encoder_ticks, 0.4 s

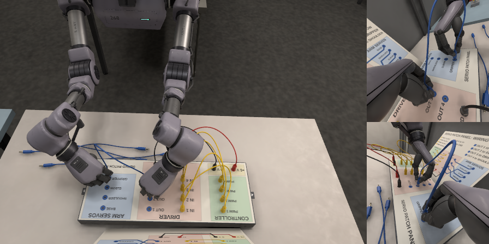R joints 53 -12 60 29 -90 -25, 660 -22 83, -21 26 -94, 69 72 5, 4, tips 15 35 124, 21 55 126, 5 53 125, -11 49 122, -29 50 110. L joints 59 -5 51 27 -88 -32, 695 123 81, -17 -12 -98, -71 70 4, 4, tips 15 -37 124, 21 -57 125, 5 -55 125, -11 -51 122, -29 -52 109. Torso joints 354. Base. Camera 1024 201 839, -61 2 -79, -1 100 4
2647,1906,2734,2382,1028,1761,4,15,35,124,21,55,126,5,53,125,-11,49,122,-29,50,110,2720,1995,2625,2360,1043,1682,4,15,-37,124,21,-57,125,5,-55,125,-11,-51,122,-29,-52,109,354,0,0,2048

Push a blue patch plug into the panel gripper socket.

2643,1906,2735,2382,1030,1759,0,20,57,116,19,35,116,5,51,124,-11,49,122,-28,50,110,2718,1994,2627,2359,1041,1682,0,20,-59,115,19,-38,117,5,-52,123,-11,-50,122,-29,-53,109,354,0,0,2048
